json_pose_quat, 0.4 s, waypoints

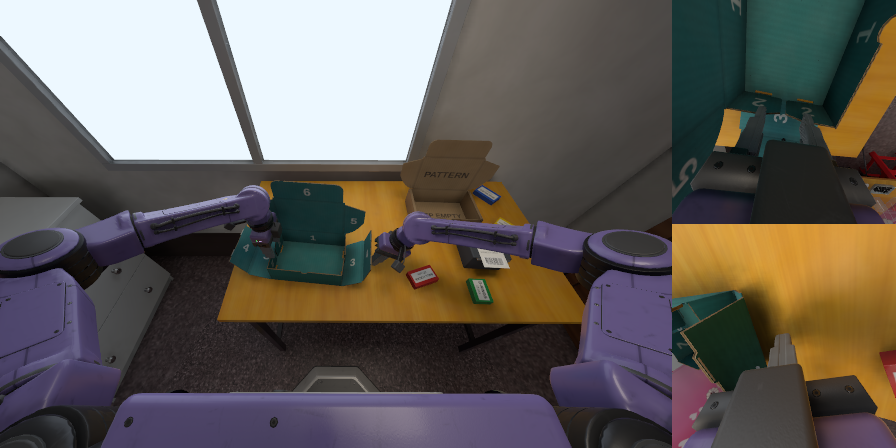R 485 -127 802, 3 43 -90, -8 -90 -44, 0. L 513 206 841, 2 -1 -100, -100 9 -2, 50. Base. Head 0 52. Camera 121 -1 1457, 62 0 -79, 0 -100 0
{"right": {"position": [0.485, -0.127, 0.802], "rotation": [0.223, -0.974, 0.041, -0.008], "gripper": 0.000}, "left": {"position": [0.513, 0.206, 0.841], "rotation": [0.004, -0.674, 0.739, -0.007], "gripper": 0.050}, "base": [0.000, 0.000, 0.000], "head": [0.002, 0.906]}

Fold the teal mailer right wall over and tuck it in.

{"right": {"position": [0.485, -0.131, 0.818], "rotation": [0.308, -0.950, 0.044, -0.011], "gripper": 0.029}, "left": {"position": [0.514, 0.208, 0.828], "rotation": [0.000, -0.675, 0.737, -0.001], "gripper": 0.052}}
